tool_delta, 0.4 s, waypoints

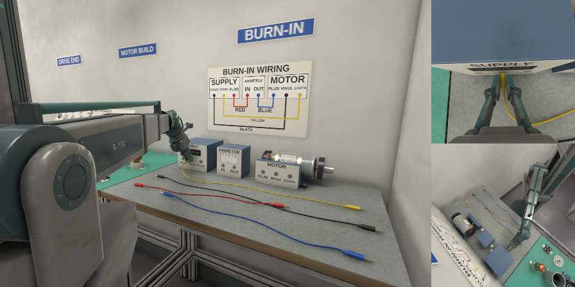R -124 271 1021, 28 82 50, 87 0 -50, 11. Base. Camera 337, 0 19 98, 100 0 0

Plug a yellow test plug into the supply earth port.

R508500506500502500489 B500500500
